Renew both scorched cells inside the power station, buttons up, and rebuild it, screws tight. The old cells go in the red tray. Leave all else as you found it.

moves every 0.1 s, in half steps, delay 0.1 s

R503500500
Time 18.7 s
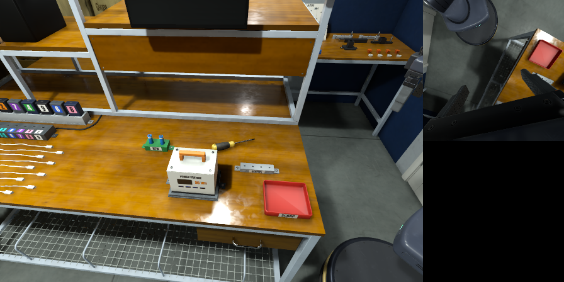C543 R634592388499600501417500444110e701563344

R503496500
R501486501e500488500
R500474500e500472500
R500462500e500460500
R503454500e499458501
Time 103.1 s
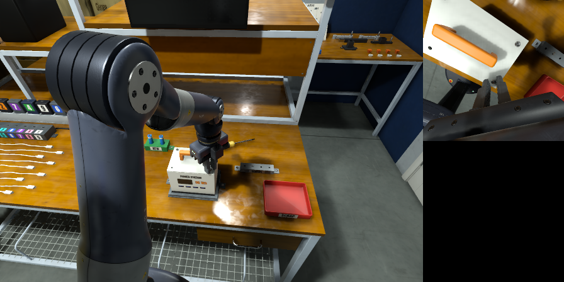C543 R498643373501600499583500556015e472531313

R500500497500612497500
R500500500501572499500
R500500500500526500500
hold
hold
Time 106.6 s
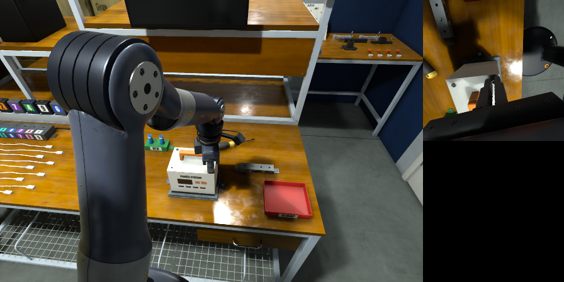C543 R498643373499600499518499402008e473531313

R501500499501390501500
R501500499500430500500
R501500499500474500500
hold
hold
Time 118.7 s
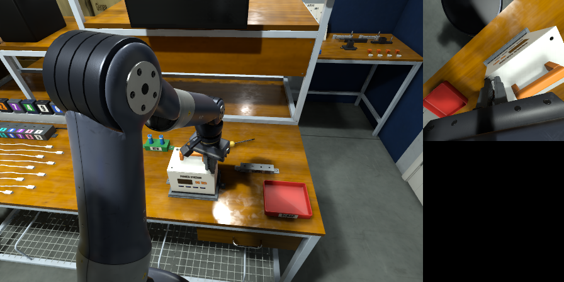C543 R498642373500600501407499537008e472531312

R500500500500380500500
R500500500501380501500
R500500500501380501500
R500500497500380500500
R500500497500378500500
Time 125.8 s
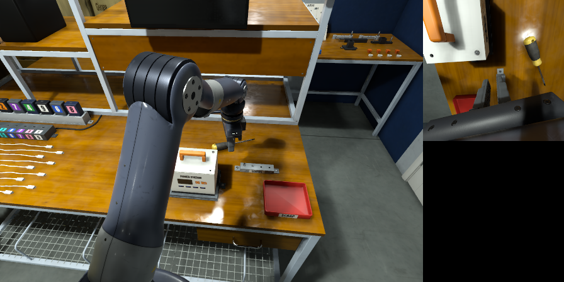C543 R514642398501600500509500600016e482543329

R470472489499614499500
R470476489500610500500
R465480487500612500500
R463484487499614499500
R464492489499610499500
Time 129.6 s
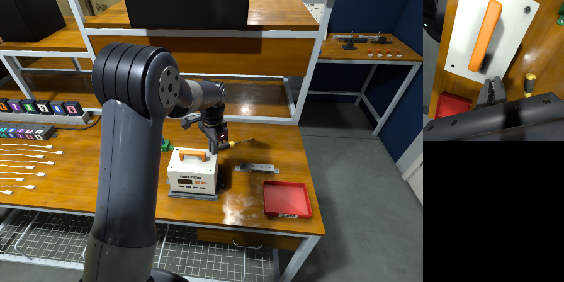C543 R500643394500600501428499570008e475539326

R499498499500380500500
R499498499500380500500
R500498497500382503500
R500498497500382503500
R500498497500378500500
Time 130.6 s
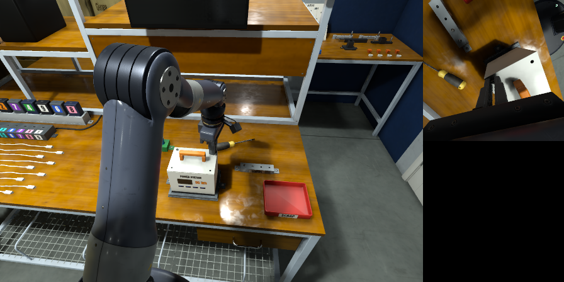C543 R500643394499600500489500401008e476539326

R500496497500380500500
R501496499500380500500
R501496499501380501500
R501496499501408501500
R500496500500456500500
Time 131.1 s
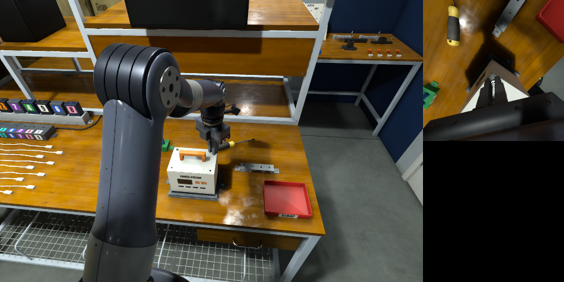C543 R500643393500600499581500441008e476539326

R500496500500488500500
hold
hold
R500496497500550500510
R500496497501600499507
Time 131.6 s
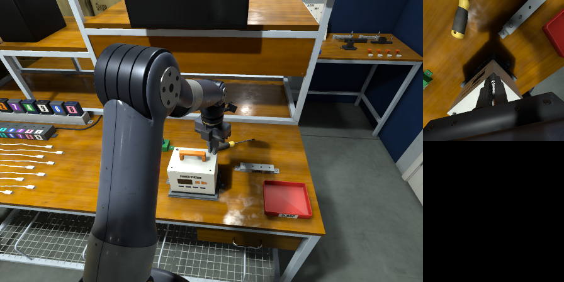C543 R500643394500600499576500435012e476539327

R500498497501620499500
R499500499500620500500
R500500500500618500500
R501500499499620499500
R500500497499620499500
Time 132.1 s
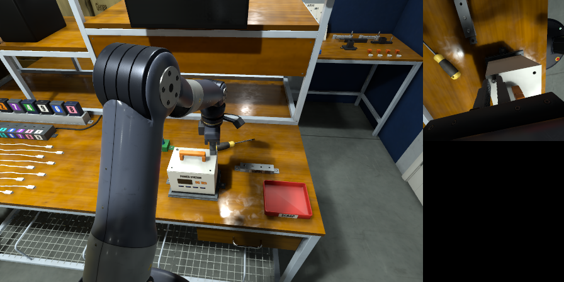C543 R500643394499600500474500403015e476539326

R500500497500620500500
R500498497500622500500
R501498499499622499500
R501498499499620499500
R500500497500620500500
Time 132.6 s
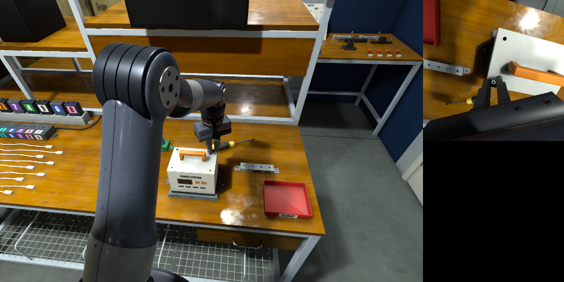C543 R500643394500600500402500481015e476539326

R500498497501620499500
R500498497499618499500
R500498500500618500500
R500500500500618500500
R500500497500620500500
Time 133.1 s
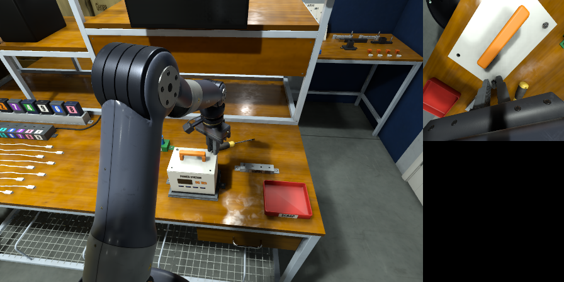C543 R500643394500600501440500580015e475539326

R500498497500622497500
R500498497500620497500
R501498499500618500500
R501500499500618500500
R500500497500620500500
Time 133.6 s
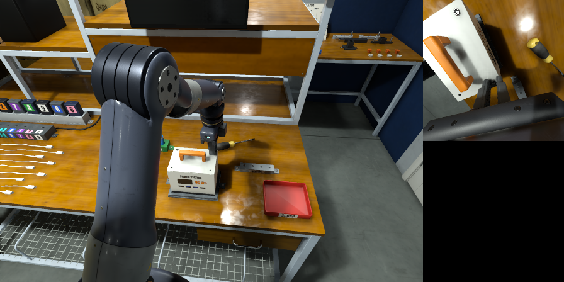C543 R500643394501600500547500588015e475539326

R500498497501618499500
R501498499500618497500
R499498499499618499500
R499500499500612500500
R501500499500570500500
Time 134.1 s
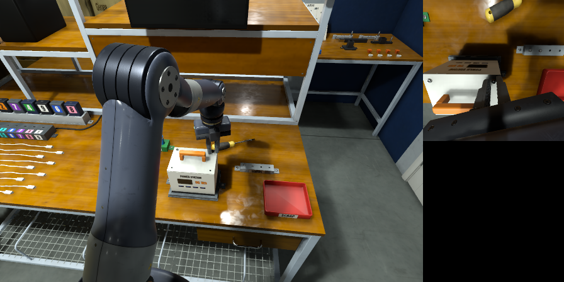C543 R500643394500600499600500500015e475539326

R501498499500526500500
hold
hold
R500500497500500500485
hold
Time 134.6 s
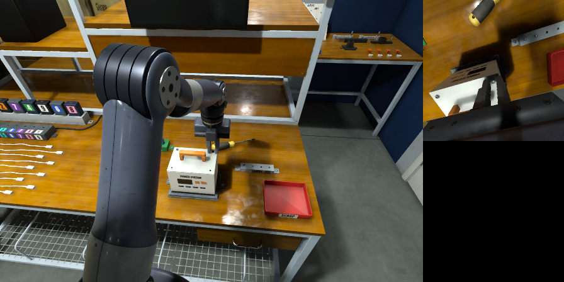C543 R500643394500600499599500488015e476539326

hold
hold
R501498499500492500500
R501498499500450500500
R501498499501406501500
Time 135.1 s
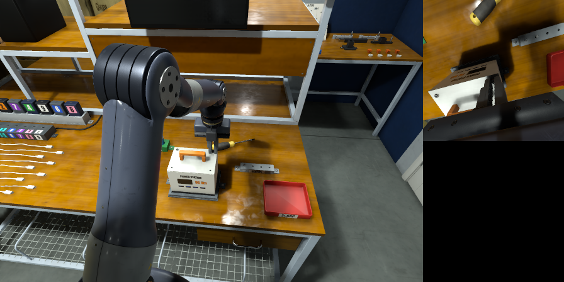C543 R500643394500600499600500495007e476539326

R501498499501386501500
R500498500501378501500
R500498500501378501500
R499498499501378501500
R499498499500382500500
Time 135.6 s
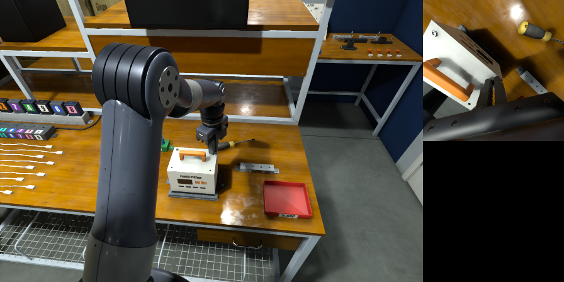C543 R500643394501600500543500590007e475539326

R499498499500380500500
R499498499500380503500
R499498499500378503500
R500498497499378501500
R500498497500380500500
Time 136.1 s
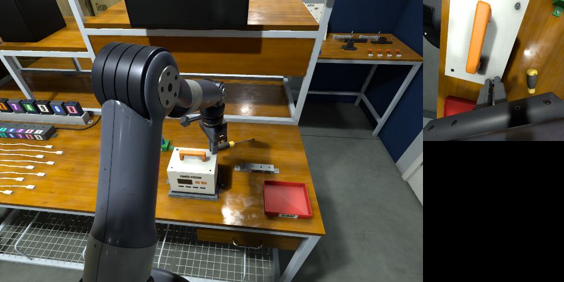C543 R500643394501600501436500577007e475539326

R500498497500382500500
R500498497499382501500
R500498497499378501500
R500498497501380501500
R500498497501380501500
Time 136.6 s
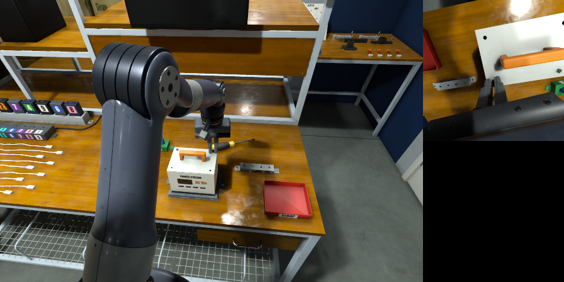C543 R500643394500600501403500477007e476539326

R500498497500380500500
R500498497500378500500
R500498497499378501500
R500498497499382501500
R500498497501382501500
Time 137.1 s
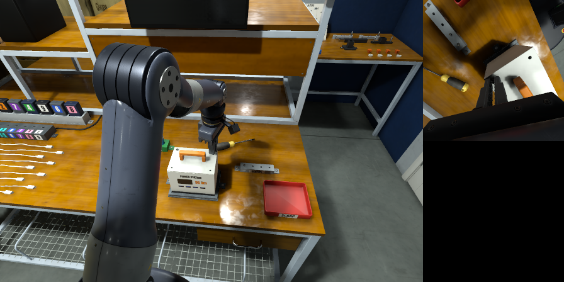C543 R500643394499600499477499403007e476539326

R500498497501378501500
R501498499501378501500
R501498499500380500500
R501498499500386500500
R501498499500430500500
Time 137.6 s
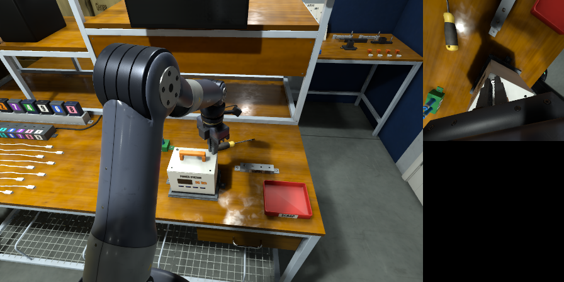C543 R500643394500600499578499437007e476539326

hold
R501498499500496500500
hold
hold
R500498500500550500510
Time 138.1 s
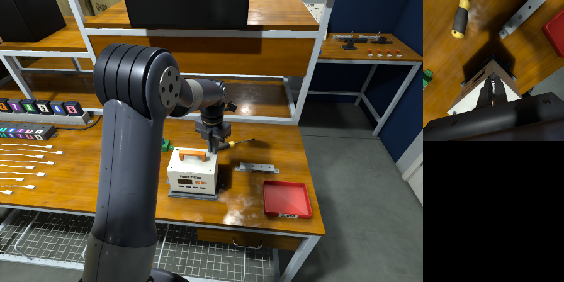C543 R500643394500600499584499446007e476539326

R500498500501600499508
R500500497501618499500
R500500497500622500500
R500498497499620499500
R500498497499618499500
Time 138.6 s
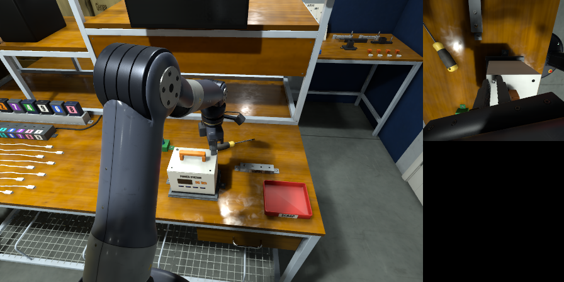C543 R500643394499600500496500400015e476539326

R499500499500620500500
R500500500500622500500
R501498499499618499500
R501498499499620499500
R500498497500620497500
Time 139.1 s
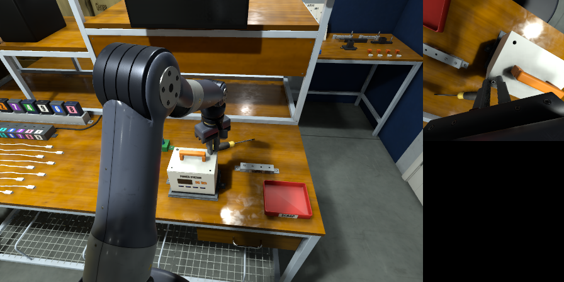C543 R500643394499600501408499460015e476539326

R500500497501620499500
R500500497500620500500
R501498499500620500500
R500498500500620500500
R499498499500618500500
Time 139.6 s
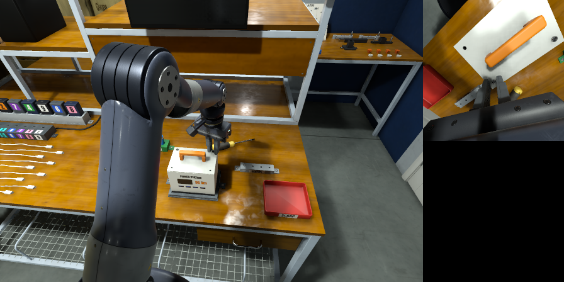C543 R500643394500600501424500565015e475539326

R500498497499618499500
R501498499499620499500
R501500499500620500500
R500500497501620499500
R500500497500622497500
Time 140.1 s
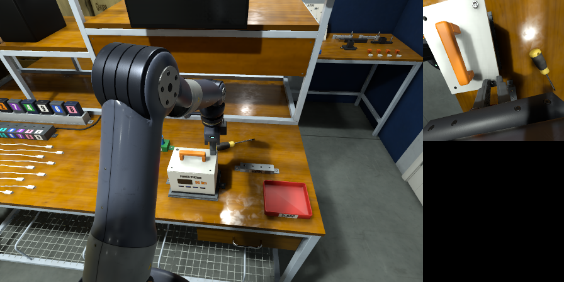C543 R500643394501600500526500597015e475539326

R500498497499620499500
R501498499500620500500
R501498499501618499500
R500500497501618499500
R499500499500614500500
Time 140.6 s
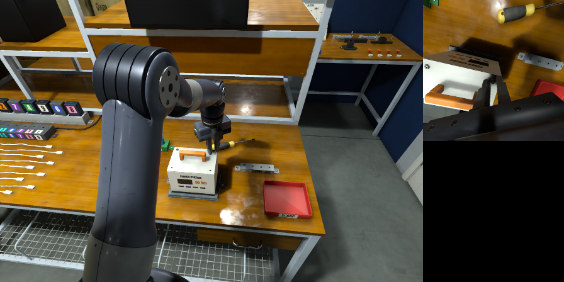C543 R500643394500600499598500519015e475539326

R499498499500570500500
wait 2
R501498499500500500500
hold
R501500499500500500485
hold
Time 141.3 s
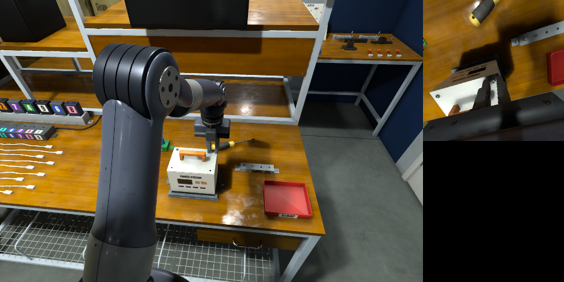C543 R500643394500600499599500488015e476539326

hold
hold
R500498497500492500500
R500498497500450500500
R500498497500406500500
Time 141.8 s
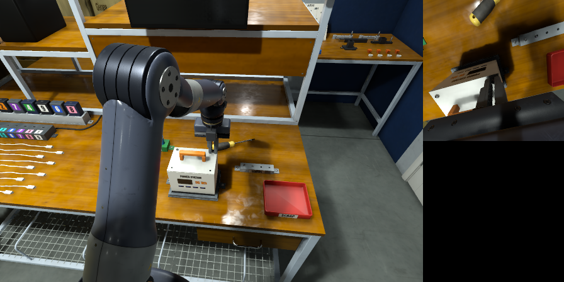C543 R500643394500600499600500494008e475539326

R500498497500384500500
R500498497501382501500
R500498497500380503500
R500498497499378501500
R499498499500380500500
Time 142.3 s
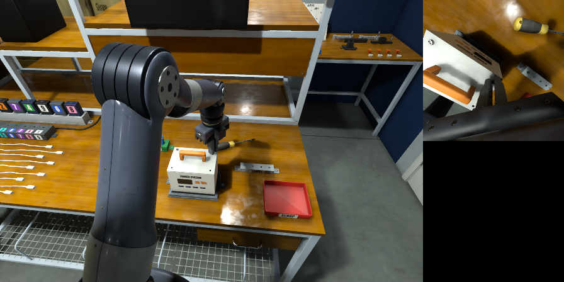C543 R500643394501600500553500585008e475539326

R499498499501380501500
R499498499500378503500
R500498497499378501500
R500498497500380500500
R500498497501382501500
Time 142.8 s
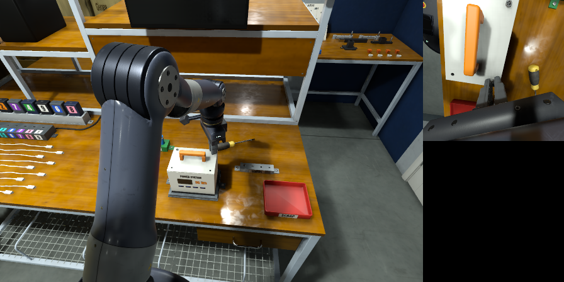C543 R500643394501600501446500584008e475539326

R500498497500380503500
R500498497499382501500
R499498499500380500500
R499498499501380501500
R500498497501378501500
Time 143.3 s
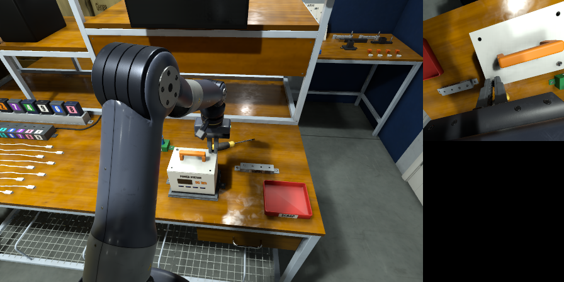C543 R500643394500600501401500488008e476539326

R500498497501380501500
R500498497500382500500
R500498497500380500500
R500498497500378500500
R500498497501378501500
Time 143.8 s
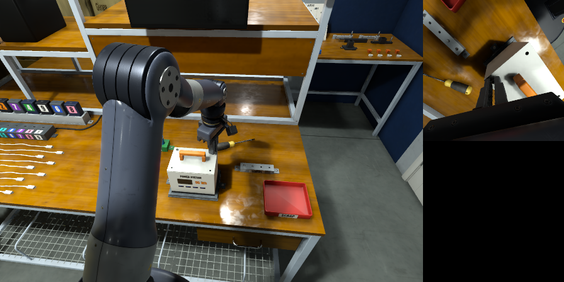C543 R500643394499600500468500405008e476539326

R500498497501382501500
R500498497500380500500
R500498497500380500500
R500498497499390501500
R500498497499428501500
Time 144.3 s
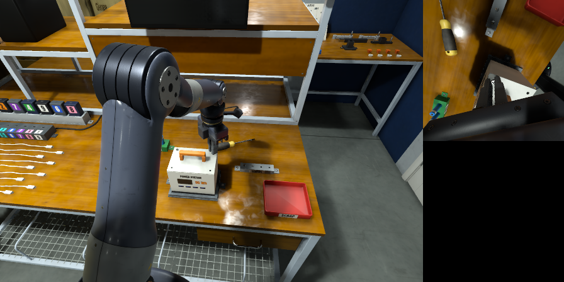C543 R500643394500600499570499429008e475539326

R500498497501474501500
hold
R500498497500500500500
hold
R501498499500508500510
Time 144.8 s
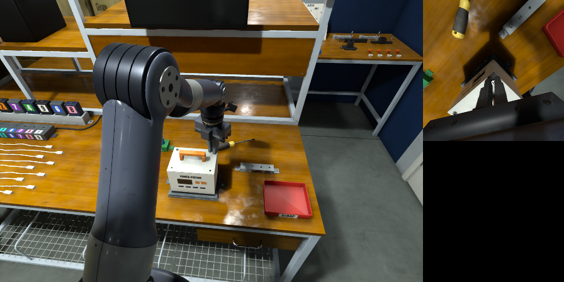C543 R500643394500600499584500446008e475539326

R500498500500550500507
R499498499500596500500
R500500497500616500500
R501500499499618499500
R501498499499618499500
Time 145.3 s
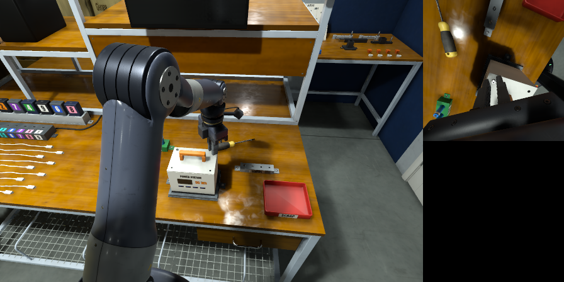C543 R500643394499600500529500404015e476539326

R499498499500618497500
R500498497501622499500
R500500500500622500500
R501500499500620500500
R500498497499620499500
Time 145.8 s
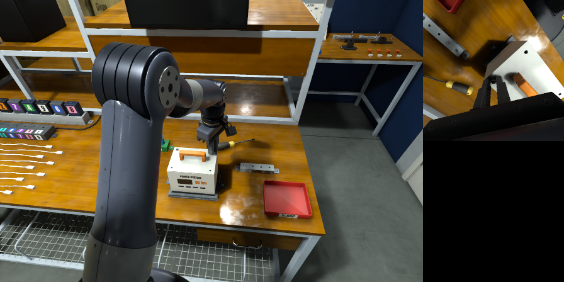C543 R500643394499600501435500424015e476539326

R500498497499618499500
R500498500500620500500
R500500500500618500500
R500498497500622500500
R500498497499618499500
